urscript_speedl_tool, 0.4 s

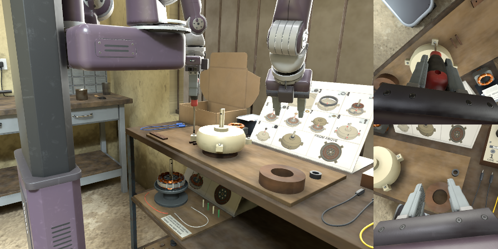R 268 131 703, 31 76 57, 89 -2 -46, 46. L 28 122 974, 0 100 1, 20 -1 98, 31. Base. Camera 352, 0 24 97, 100 -1 0

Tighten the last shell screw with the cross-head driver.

speedl(in_tool([0.000, 0.000, 0.000, 0.00, 0.00, 0.00]), a=5) # right
rq_move(130) # right
speedl(in_tool([-0.002, -0.007, -0.002, 0.00, 0.02, -2.22]), a=5) # left
rq_move(194) # left
set_base([0.000, 0.000, 0.000])
